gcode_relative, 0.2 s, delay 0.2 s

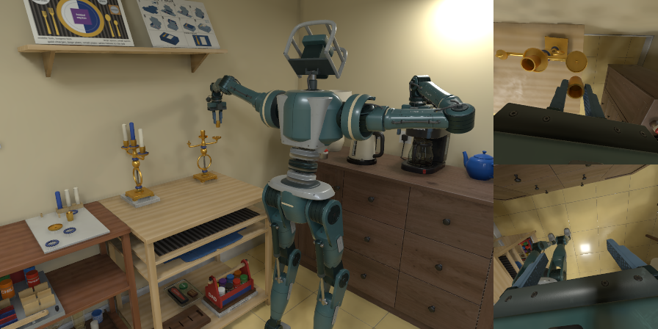R 300 -335 409, 0 0 -100, 0 -100 0, 110. L 164 784 364, 1 0 -100, 96 -26 1, 29. Base. Camera -1181 -810 696, 68 68 -28, 70 -71 -2

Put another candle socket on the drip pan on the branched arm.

T2 G91 G1 X1.1 Y5.1 Z-20.2 A-0.4 B0.0 C0.1 S16.8
